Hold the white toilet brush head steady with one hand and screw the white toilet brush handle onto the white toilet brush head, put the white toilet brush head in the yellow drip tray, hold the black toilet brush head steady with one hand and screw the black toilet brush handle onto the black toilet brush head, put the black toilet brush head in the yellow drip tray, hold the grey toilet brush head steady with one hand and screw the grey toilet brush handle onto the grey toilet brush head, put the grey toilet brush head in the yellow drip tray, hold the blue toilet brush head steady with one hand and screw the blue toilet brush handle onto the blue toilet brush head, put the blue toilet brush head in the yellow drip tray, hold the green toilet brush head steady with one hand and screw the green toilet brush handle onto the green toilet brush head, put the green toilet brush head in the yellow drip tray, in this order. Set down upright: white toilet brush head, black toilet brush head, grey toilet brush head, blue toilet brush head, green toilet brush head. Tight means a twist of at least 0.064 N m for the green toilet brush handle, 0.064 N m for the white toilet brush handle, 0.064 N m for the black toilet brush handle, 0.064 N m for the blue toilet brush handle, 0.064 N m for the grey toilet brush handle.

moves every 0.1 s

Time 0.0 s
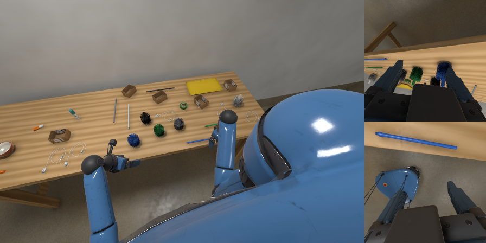C554 R548687354500600500586500551094e538654278 L429685328527586543406515531094e440653229 E469553

R500500500500500500460 L500500500500500500460
R499500501501499500460 L496500498500499500460
R497501503501499501460 L490500496500497500460
R493503507502498502460 L480500491500494500500
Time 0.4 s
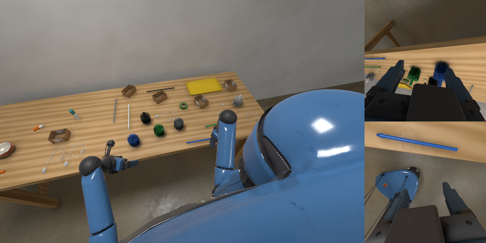C554 R548687354499600501586500552074e538654278 L427685327527586544405515529090e440653228 E469553

R489505511504496503472 L468501485500491500460
R484507515506494504500 L459501478500488500460
R479508519508493505500 L454500473500485500500
R475508521510492506500 L453501468500484500500
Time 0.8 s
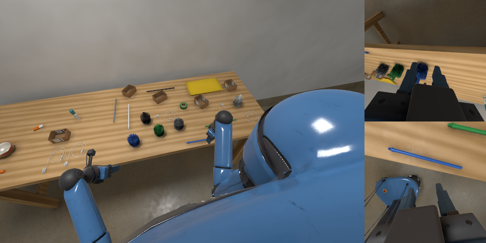C554 R539691362492599511580500560046e538653279 L407685316517586549401515508036e441653223 E469553

R472509522510492508500 L454501465500483501500
R470508523510492509500 L457500463499483501500
R468507523511493509500 L459500460499483500500
R468506520511494508500 L461500457500482500500
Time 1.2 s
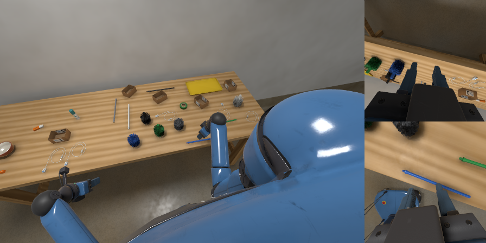C554 R525694372477594525573499569046e537653279 L388686298504586551403516482036e444654218 E469553

R470504517510494508500 L465500454500482501500
R475502514508496508500 L470499456499484501500
R480501511507497506500 L476499460499485501500
R485501508505498504500 L483499469499488500500
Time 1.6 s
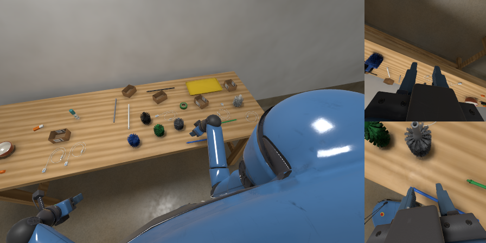C554 R516695378468589533569498573046e537653279 L377685282492586551409515461036e450654215 E469553

R490501505503499503500 L490499481499493500500
R495500503502499502500 L495500491500497501500
hold
L500500499499499500500
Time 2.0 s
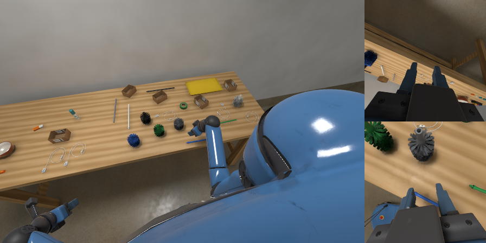C554 R513696379464587535568498574046e537653279 L374685276489586550412515455036e451653214 E469553

hold
L500499500500500500500
B501500499
B504499495
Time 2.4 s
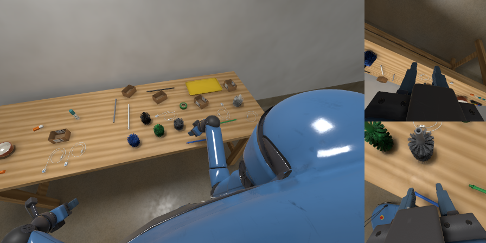C554 R513696379464587535568498574046e537653279 L374685276489586550412515455036e451653215 E469553

B508498490
B512496485
L500501502 B516495480
B520495475
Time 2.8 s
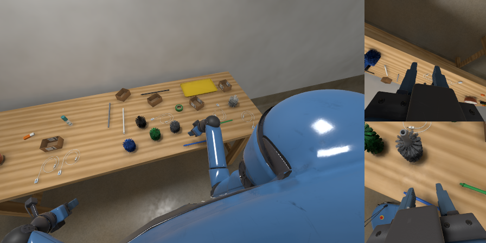C554 R513695379464587535568498574046e537654279 L374685276489586550412515455036e452653213 E469553

B524494470
B527492467
B529491463
B531491460
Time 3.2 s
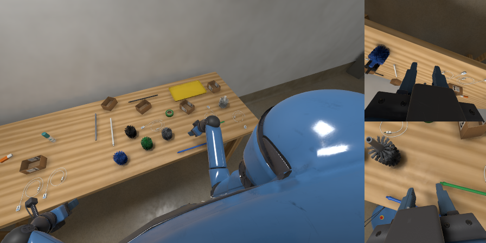C554 R513695379464587535568498574046e537653278 L374685276489586550412515455036e452653212 E469553

B534490457
B536489454
B537488453
B538488452
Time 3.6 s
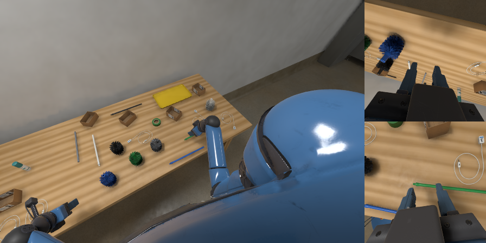C554 R513696379464587535568498574046e537653278 L374685276489586550412515455036e453653211 E469553

B539488450
B539488449
B539488450
B539488451
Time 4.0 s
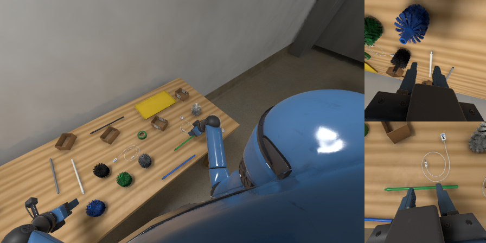C554 R513696379464587535568498574046e537653278 L374685276489586550412515455036e452653211 E469553

B538489452
B537489454
B535489456
B533490458
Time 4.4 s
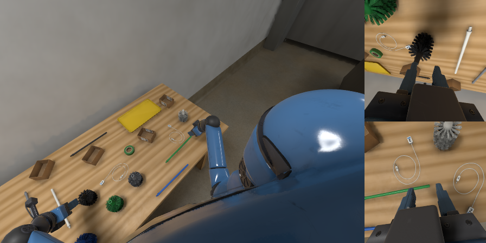C554 R513696379464587535568498574046e537653278 L374685276489586550412515455036e452653211 E469553

B530491461
L501499499 B527492465
B524493469
B521494473
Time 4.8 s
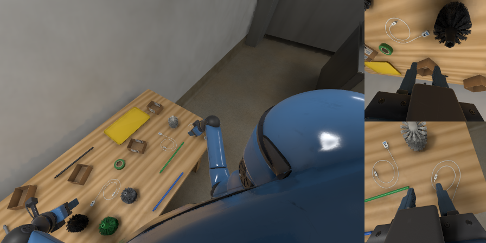C554 R513696379464587535568498574046e537653278 L374685276489586550412514455036e452653212 E469553

B518495478
R500499499 B514497483
B510498487
B506498492
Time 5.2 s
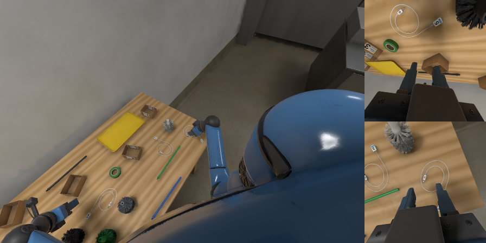C554 R513696379464587535568498574046e537653278 L374685276489586550412514455036e452653213 E469553

hold
hold
hold
hold
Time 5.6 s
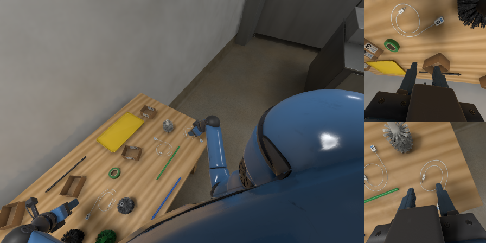C554 R513695379464587535568498574046e537653280 L374685276489586550412515455036e451653215 E469553

hold
hold
hold
hold
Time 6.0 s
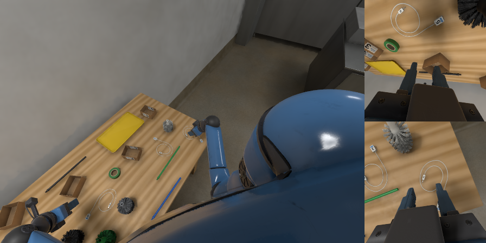C554 R513696379464587535568498574046e537653279 L374685276489586550412515455036e452653214 E469553

hold
E510501
E535502
E567503
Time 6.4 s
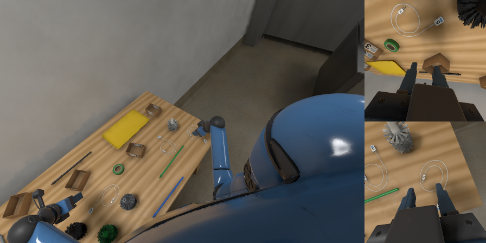C554 R520695378466587537571498570046e539653277 L376685282491586550410515459036e450653217 E472554

E591504
E598505
E584505
E553503
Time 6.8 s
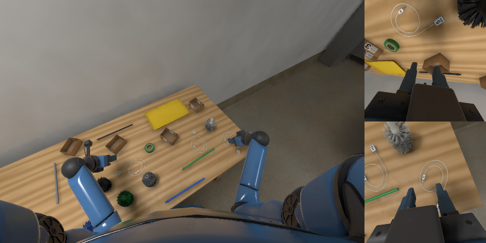C555 R578695356484587547594498534046e553653256 L407685329513586550401515500036e447653238 E497555

hold
hold
hold
hold
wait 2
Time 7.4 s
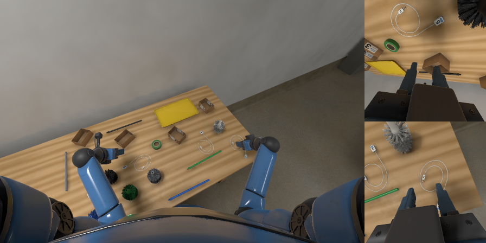C555 R584695351487587548596498529046e554653253 L412685333516586549401515506036e448653241 E500555

R498500502501500500500 L496504500498499500500
R496500506503499501500 L491510500496498500500
R492500510505499502500 L483518499492497500500
R489500515507499502500 L475525498488495500500
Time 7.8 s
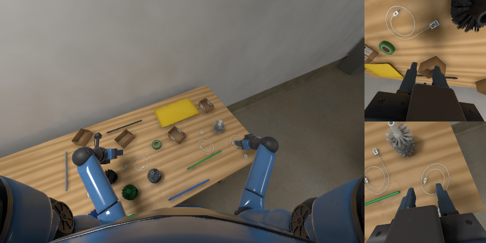C555 R582695354485584552595498530046e554653253 L408689333514589543401515502036e445653244 E500555

R484500519509498503500 L467531496484494499500
R480499524511498503500 L462533494481493499500
R478498527513499504500 L459531490479491499500
R476497527515499505500 L457528485477491499500
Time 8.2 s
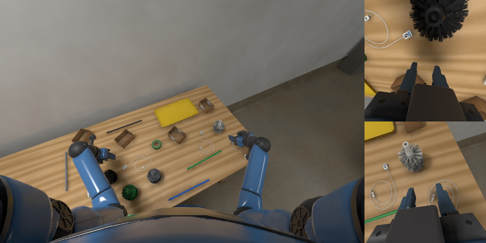C555 R575695363481576562595498532046e554653253 L394702331513597522402516489036e435652258 E500555

R479496524514501506500 L457523480476491499500
R482496520512502505500 L458516476475491499500
R486497515510502504500 L459507473474491498500
R491498510508502504500 L462500471474491498500
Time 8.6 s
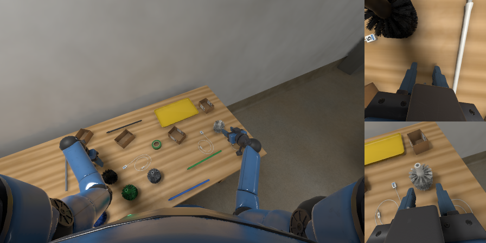C555 R566694374477559577595499530046e553653253 L373712320516597482406510468036e419646273 E500555

R494499506505501502500 L469494473477492499500
R497499503503500501500 L476490477481494499500
L485490484487496499500
L492493490493498500500
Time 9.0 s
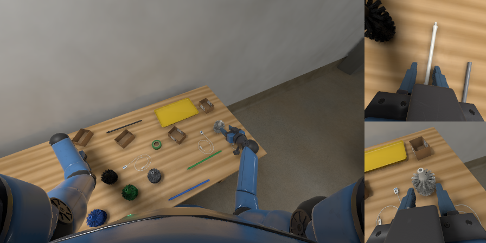C555 R564693375476555580596500529046e553653253 L363709311521589459409502458036e406638282 E500555

L497497495
L500499499499500500500
L500500500
hold
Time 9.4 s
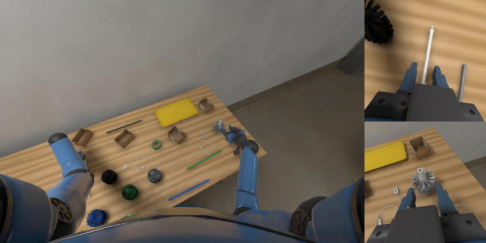C555 R564693375476554580596500529046e553653253 L361708309522586455410500457036e405637283 E500555

R499500501
R497500505500501500500 L499503500
R495501510 L499507499
R492503516 L499511498
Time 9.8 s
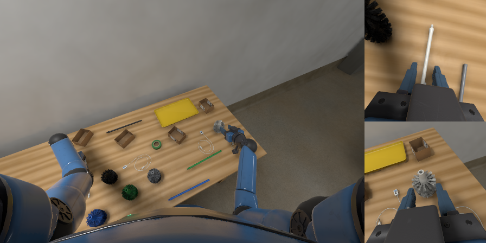C555 R563694378476554581596500528046e553653255 L361709309522586455410500457036e404636283 E500555

R491504520 L498514498
R492504519 L499513498
R494503516 L501511498
R496502511 L501508498
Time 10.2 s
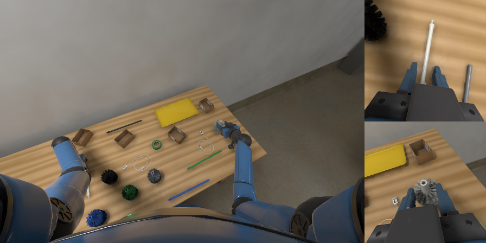C555 R560696386476554581596500528046e555652262 L361715307522586455410500457036e403635284 E500555

R499501506 L501505498
R500500502
hold
hold
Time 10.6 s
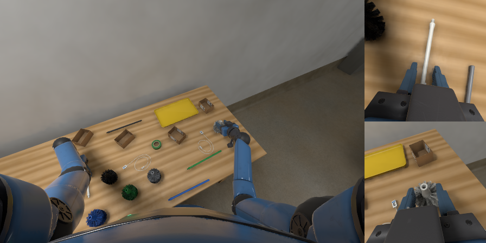C555 R559696388476554581596500528046e555652264 L361716307522587455410500457036e402635284 E500555

hold
R500500500500500500460 L500501499500500500464
R500500500500500500460
R500499500500500500460
hold
R500500500500500500465
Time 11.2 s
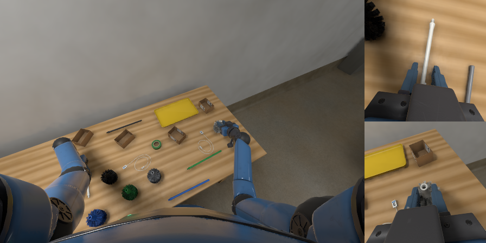C555 R559696388476554580596500528021e555652264 L360716307521587455410500457025e402635284 E500555

hold
hold
hold
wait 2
R500498500 L501496500
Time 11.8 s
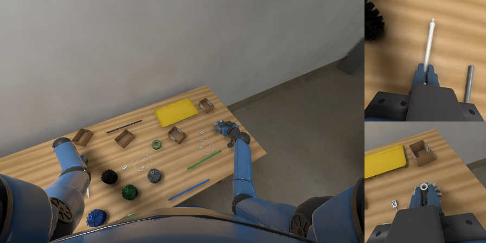C555 R559696388476554581596500528015e555652264 L360716307521587455410500457009e403635284 E500555

R500495500 L501489500
R500490500 L500479504502501500500
R499486500 L501472509504502498500
R499482501501499498500 L503470520508505496500
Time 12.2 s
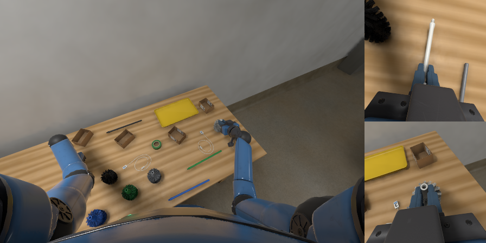C555 R559693388476555580596500528015e555652263 L361710309521588457409501458009e406637281 E500555

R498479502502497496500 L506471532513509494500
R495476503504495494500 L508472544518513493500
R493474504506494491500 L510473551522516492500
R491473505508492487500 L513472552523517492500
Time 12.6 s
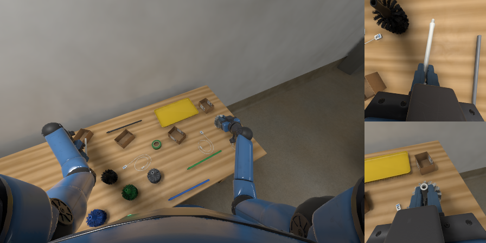C555 R557682389476552582593489534015e554652263 L364695328524594477404520480009e406637284 E500555

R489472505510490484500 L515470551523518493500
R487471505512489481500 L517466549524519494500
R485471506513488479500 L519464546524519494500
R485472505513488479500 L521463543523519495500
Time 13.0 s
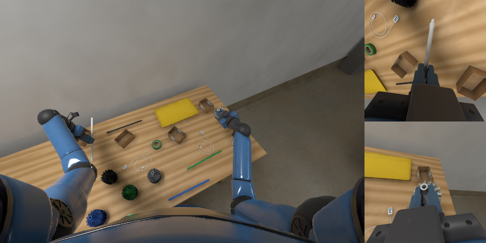C555 R551669392476544586579456544015e553652262 L372681349531595503406530517009e407635288 E500555

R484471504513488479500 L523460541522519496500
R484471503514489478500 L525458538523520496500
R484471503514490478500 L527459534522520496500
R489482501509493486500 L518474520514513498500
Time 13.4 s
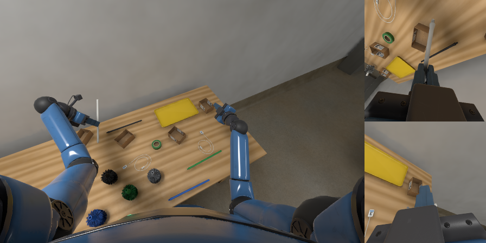C555 R544656393475535590550425543000e552652262 L383663366540589524418522554009e408633292 E500555

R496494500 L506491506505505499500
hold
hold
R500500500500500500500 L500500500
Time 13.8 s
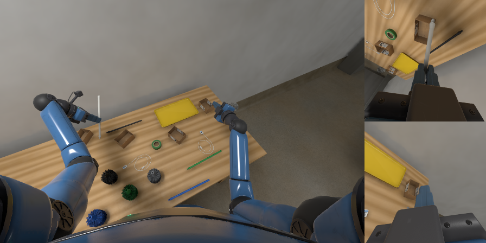C555 R543655393474533591546422542000e552652262 L385661368542587526421520558009e408633292 E500555

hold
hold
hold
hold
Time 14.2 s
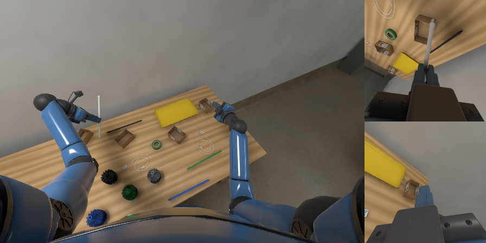C555 R543655393474533591546422542000e552652262 L385661368542587526421520558009e408633292 E500555

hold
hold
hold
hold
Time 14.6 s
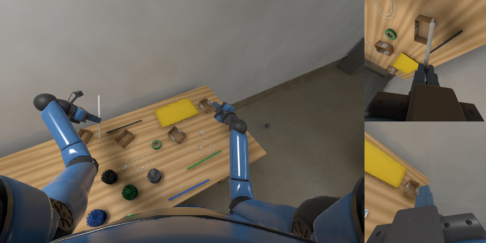C555 R543655393474533591546422542000e552652262 L385661368542587526421520558009e408633292 E500555

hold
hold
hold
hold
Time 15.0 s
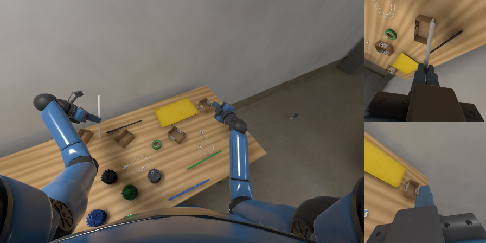C555 R543655393474533591546422542000e552652262 L385661368542587526421520558009e408633292 E500555

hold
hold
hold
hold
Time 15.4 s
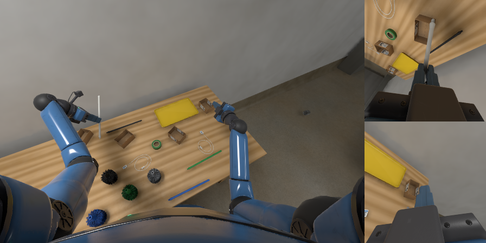C555 R543655393474533591546422542000e552652262 L385661368542587526421520558009e408633292 E500555

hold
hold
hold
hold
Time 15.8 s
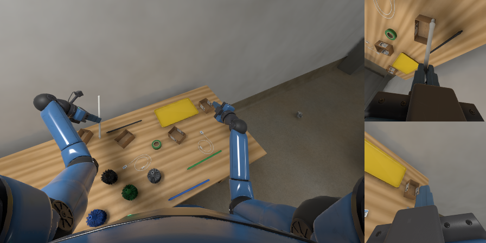C555 R543655393474533591546422542000e552652262 L385661368542587526421520558009e408633292 E500555

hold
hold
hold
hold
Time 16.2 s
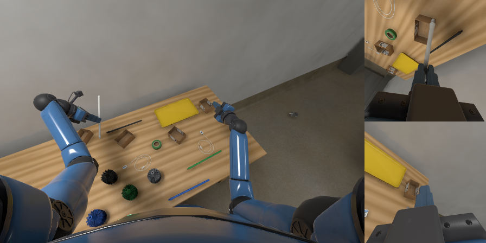C555 R543655393474533591546422542000e552652262 L385661368542587526421520558009e408633292 E500555

hold
B500499499
B501495494
B502488484
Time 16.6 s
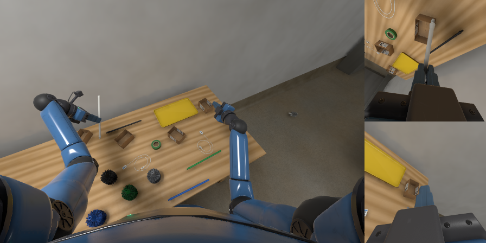C555 R543655393474533591546422542000e553652262 L385661368542587526421521558009e409633293 E500555

R502500500 B503479474
B504471464
B505463454
B506456446
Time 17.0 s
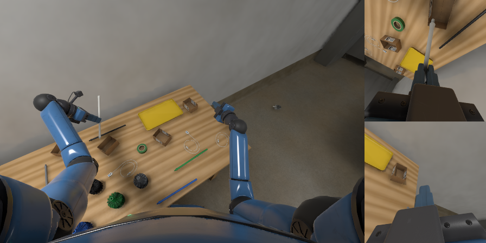C555 R543655393474533591546422542000e554652262 L385661368542587526421521558009e409633292 E500555

B506451439
L502498499 B506447433
B506443428
B507440425
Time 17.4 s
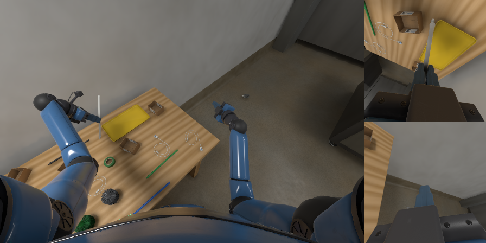C555 R543655393474533591546422542000e553652262 L385661368542587526421521558009e408632292 E500555

B507439424
B506439423
B506440424
B506442426
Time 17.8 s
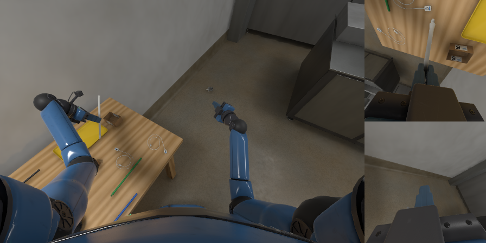C555 R543655393473533591546422542000e552652261 L385661368542587526421521558009e407632291 E500555

B506445431
B506450437
B506455443
B505462451
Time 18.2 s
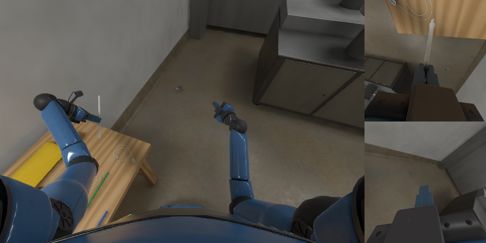C555 R543655393473533591546422542000e551652262 L384660368541587526421520558009e407632292 E500555

B505469460
B504476470
B503484480
B501493490
